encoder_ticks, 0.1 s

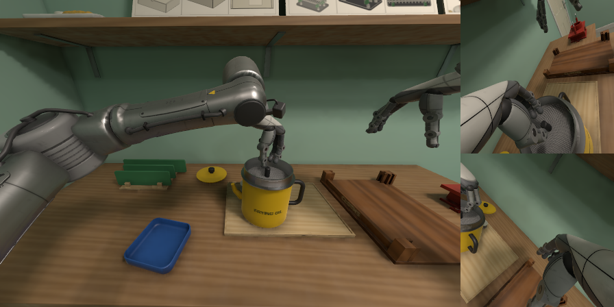R joints 0 96 55 112 102 -104 28, 409 -537 291, 0 0 -100, 100 0 0, 104, tips 9 -10 133, 25 112 135, 7 113 135, -11 113 131. L joints 106 23 -58 101 84 -75 46, 503 -230 209, 0 0 -100, -50 87 0, 28, tips 15 -29 134, 26 -72 135, 6 -73 136, -11 -43 72. Torso joints 557. Base. Head -14 24. Camera 143 -26 410, 89 -22 -41, -24 -97 0
2047,3145,2669,3326,3203,866,2370,104,9,-10,133,25,112,135,7,113,135,-11,113,131,3258,2305,1384,3198,2999,1200,2571,28,15,-29,134,26,-72,135,6,-73,136,-11,-43,72,557,0,0,2048,1889,2321

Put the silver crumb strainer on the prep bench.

2047,3145,2669,3326,3203,866,2370,104,9,-10,133,25,112,135,7,113,135,-11,113,131,3238,2304,1370,3216,2976,1210,2581,24,16,-32,134,26,-70,135,7,-71,136,-11,-43,72,557,0,0,2048,1888,2323
